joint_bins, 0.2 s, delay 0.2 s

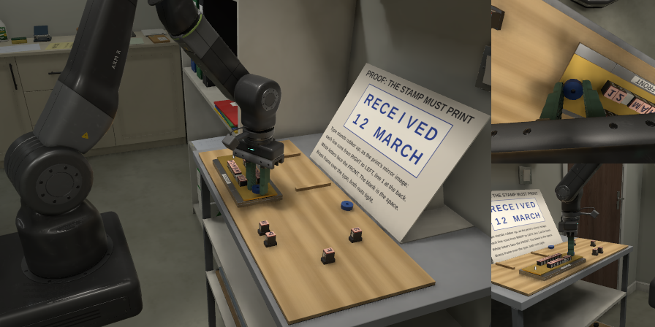R joints -15 38 102 0 41 167, 484 45 47, 0 0 -100, -46 89 0, 25. Torso joints 485. Base. Camera 108 -727 554, 36 81 -46, 91 -41 0

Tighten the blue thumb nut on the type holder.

128 128 128 128 128 43 90 128 128 128 128
